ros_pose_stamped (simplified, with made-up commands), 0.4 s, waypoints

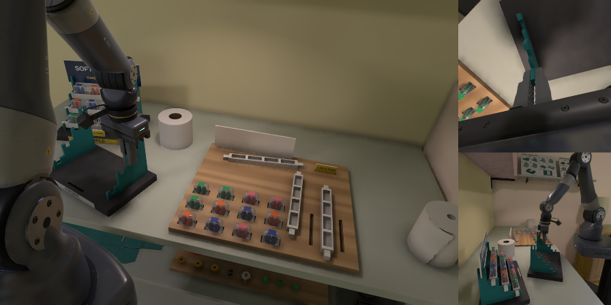R 394 146 841, 0 0 -100, 3 100 0, 6. Base. Camera -40 -365 1320, 72 39 -58, 50 -86 5
pose: {position: {x: 0.3937, y: 0.1457, z: 0.8411}, orientation: {x: -0.015, y: -1.000, z: -0.002, w: 0.000}}
gripper: {position: 0.0056}
base: {forward: 0.0000, left: 0.0000, turn_left: 0.000}

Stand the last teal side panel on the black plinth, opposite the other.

pose: {position: {x: 0.3932, y: 0.1453, z: 0.8406}, orientation: {x: -0.015, y: -1.000, z: -0.001, w: 0.001}}
gripper: {position: 0.0126}
